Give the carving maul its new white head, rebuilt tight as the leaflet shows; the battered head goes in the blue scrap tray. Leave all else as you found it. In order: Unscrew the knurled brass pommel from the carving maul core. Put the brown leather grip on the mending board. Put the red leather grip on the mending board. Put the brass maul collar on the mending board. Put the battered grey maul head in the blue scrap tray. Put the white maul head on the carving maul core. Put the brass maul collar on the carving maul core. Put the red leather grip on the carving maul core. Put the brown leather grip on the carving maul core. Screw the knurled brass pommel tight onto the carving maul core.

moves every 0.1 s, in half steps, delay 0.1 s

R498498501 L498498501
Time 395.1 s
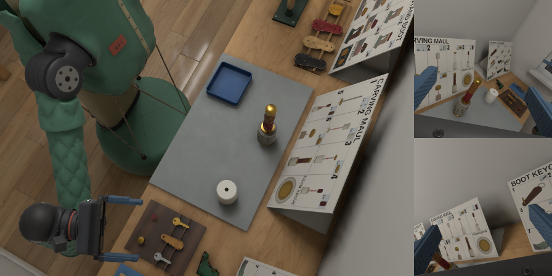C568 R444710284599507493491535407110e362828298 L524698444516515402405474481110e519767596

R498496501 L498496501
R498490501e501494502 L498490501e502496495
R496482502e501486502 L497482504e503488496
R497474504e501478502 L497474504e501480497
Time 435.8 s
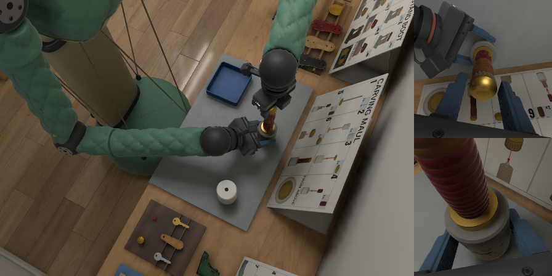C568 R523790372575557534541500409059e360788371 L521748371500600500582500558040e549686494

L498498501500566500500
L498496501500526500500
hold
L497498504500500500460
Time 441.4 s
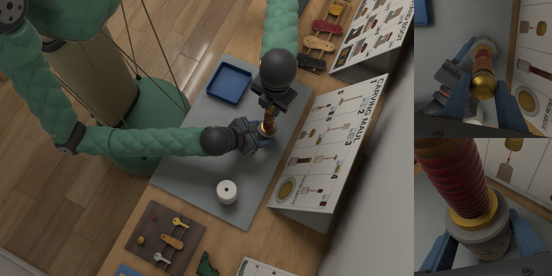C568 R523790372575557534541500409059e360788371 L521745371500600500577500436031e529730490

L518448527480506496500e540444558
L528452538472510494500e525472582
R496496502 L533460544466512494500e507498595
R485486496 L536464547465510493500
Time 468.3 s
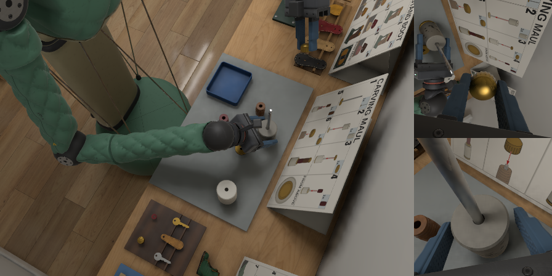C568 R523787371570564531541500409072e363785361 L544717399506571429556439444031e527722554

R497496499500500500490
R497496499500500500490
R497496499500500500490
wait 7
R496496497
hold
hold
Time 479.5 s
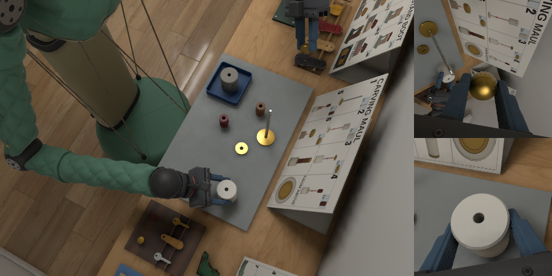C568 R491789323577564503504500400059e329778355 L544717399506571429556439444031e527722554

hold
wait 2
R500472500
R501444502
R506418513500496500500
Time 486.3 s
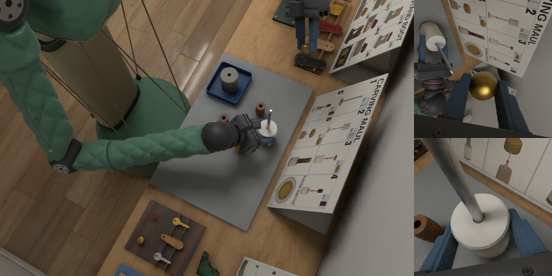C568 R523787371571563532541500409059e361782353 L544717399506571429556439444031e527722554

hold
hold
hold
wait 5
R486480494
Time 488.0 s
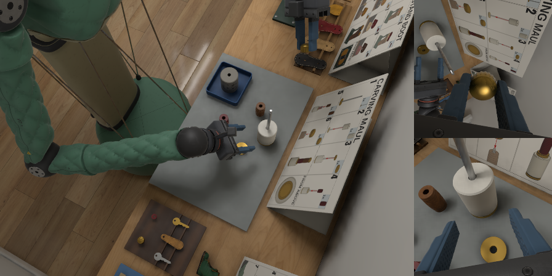C568 R505783363573563528536500407064e343780351 L544717399506571429556439444031e527722554

R478524491500504500500
R488510495
R495502498500502500497
R498498501500502500497
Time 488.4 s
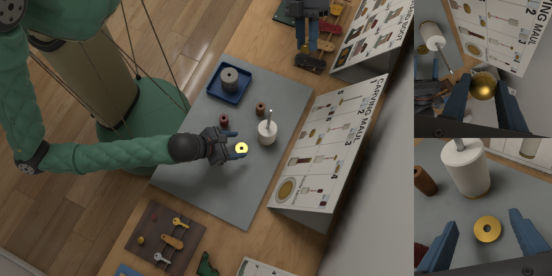C568 R500789361573563525533500406064e336779352 L544717399506571429556439444031e527722554

R498498501
hold
hold
R503510501
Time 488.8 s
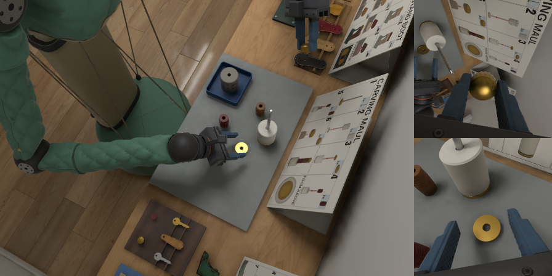C568 R500789361573563525532500405061e336779353 L544717399506571429556439444031e527722554

R506524504500500500497
R509530505
R509528505
R506524504
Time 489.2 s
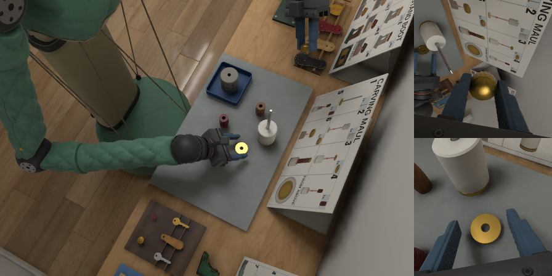C568 R502795361573563525532500405058e337780354 L544717399506571429556439444031e527722554

R503516501
hold
R498500501500500500497
R498496501500500500460
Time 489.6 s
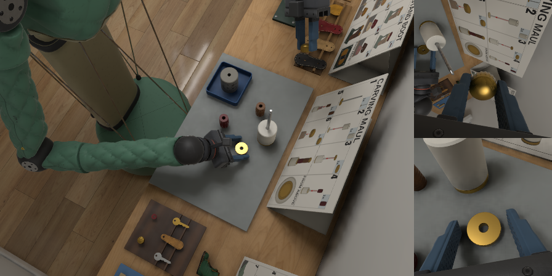C568 R503798362573563525532500405058e337780355 L544717399506571429556439444031e527722554

R498496501500500500460
R497498499500500500460
R497498499500500500490
R497498499500500500490
R497498499500500500490
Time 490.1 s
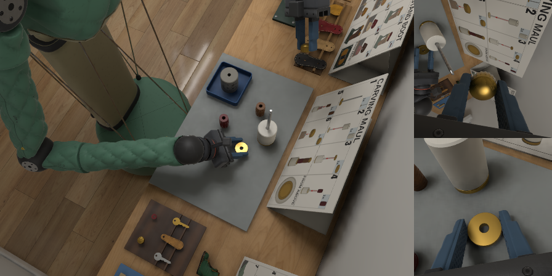C568 R503798362573563525532500405041e338780355 L544717399506571429556439444031e527722554

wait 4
R497476499
R498448501
R501422502500498500500
R506402504e536498478
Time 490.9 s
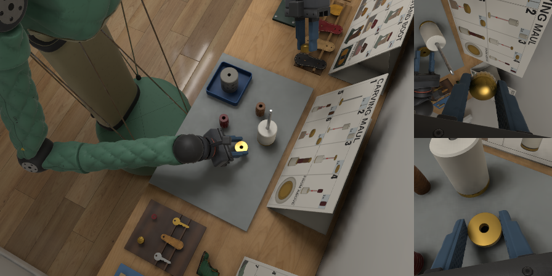C568 R503793362573564525532500405041e338780354 L544717399506571429556439444031e527722554

R509394505500496500500e548498476
R513394509502494499500
R515396508502494499500
R518396509500494500500
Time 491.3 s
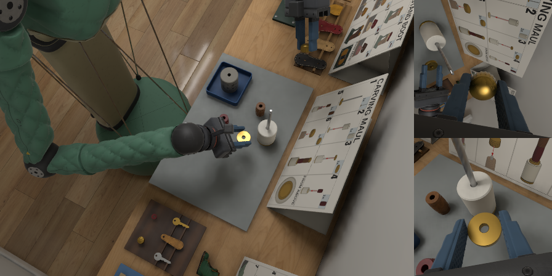C568 R505772363572563527535500406041e346779349 L544717399506571429556439444031e527722554

R516394510499494498500
R516396510500494500500e579490470
R519398511500494500500
R525408514500494500500
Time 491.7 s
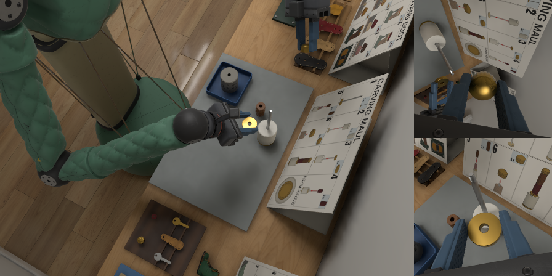C568 R509751365571563530538500408041e359777341 L544717398506571429556439444031e527722554

R539440521
R553476525
R550504524
R537516520
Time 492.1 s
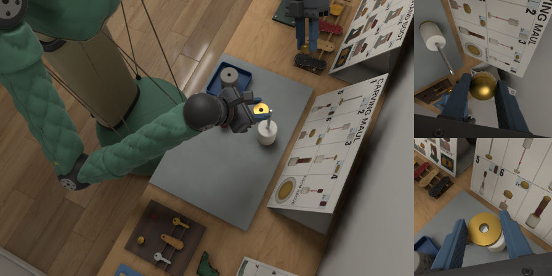C568 R518739369570564532541500409041e376775339 L544717399506571429556439444031e527722554

R518522509e514508520
R504520503
R498512501
hold
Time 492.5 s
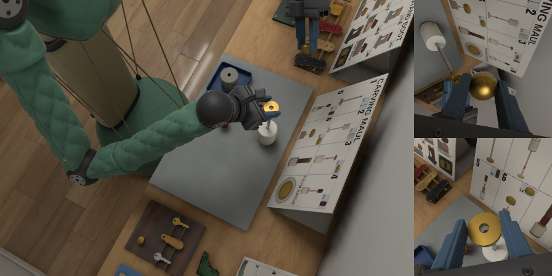C568 R523743371570564532541500409041e379776342 L544717399506571429556439444031e527722555

hold
hold
R497498499
R496502497
R496506497
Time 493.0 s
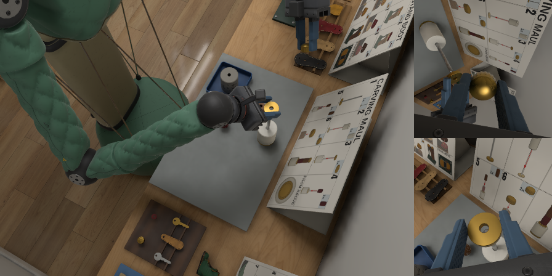C568 R523744372570564532541500409041e379776342 L544717399506571429556439444031e527722555

R496506497
R497506499
R497506499
R497504499
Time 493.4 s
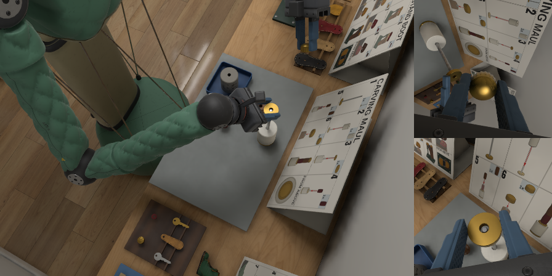C568 R523746371570564532541500409041e378777343 L544717399506571429556439444031e527722555

hold
hold
hold
R497520499
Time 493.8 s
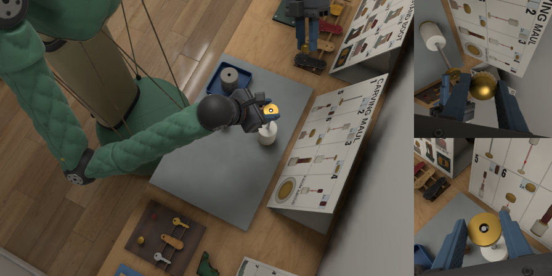C568 R523747371570564532541500409041e377777343 L544717399506571429556439444031e527722555

R497546499
R496570500e472514520
R496580500e469514524
R497582499e470512521
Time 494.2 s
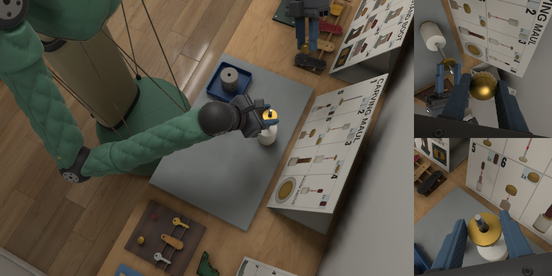C568 R523758371570564532541500409041e373778345 L544717399506571429556439444031e527722555

R497576499e476508519
R497562499
R497544499
R496528500
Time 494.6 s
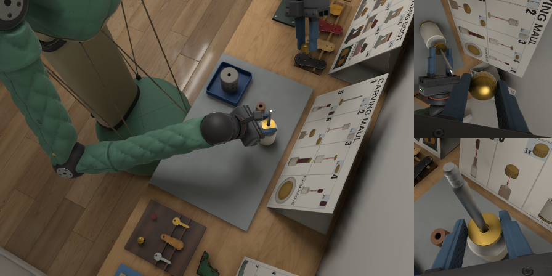C568 R523773371571563532541500409041e366780349 L544717399506571429556439444031e527722555

R496518500
R497506499
hold
hold
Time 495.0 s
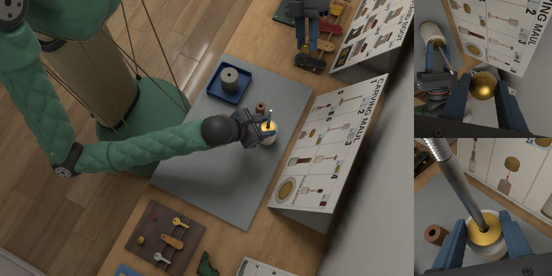C568 R523777371571563532541500409041e364781350 L544717399506571429556439444031e527722554

R498498501500500500513
hold
hold
R497498499
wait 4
R483482493
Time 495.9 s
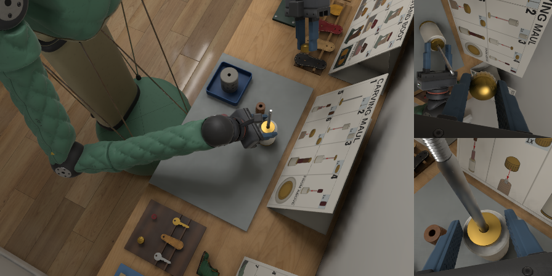C568 R523777371570564532541500409054e364781350 L544717399506571429556439444031e527722554

R465468488
R444466490
R428474500499498498500
R417498517499496498500e431498501
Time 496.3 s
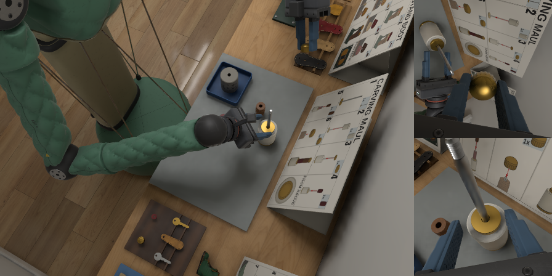C568 R517773370570564531541500409054e359780347 L544717399506571429556439444031e527722554

R416520533500496500500e423500516
R418532541500496500500e421498521
R420532542500496500500e422492518
R429530537501496502500e434492515
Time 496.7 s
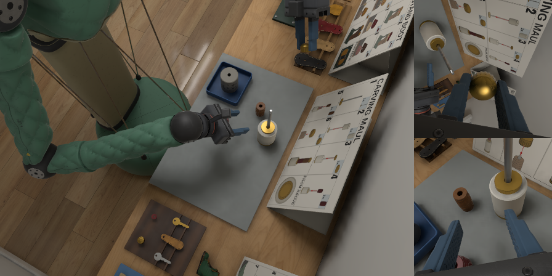C568 R500775376570563533543499410054e342779349 L544717399506571429556439444031e527722554

R443522528e450492511
R461516520500498500500e468494507
R473510513e480496505
R486504507500498500500e496500500
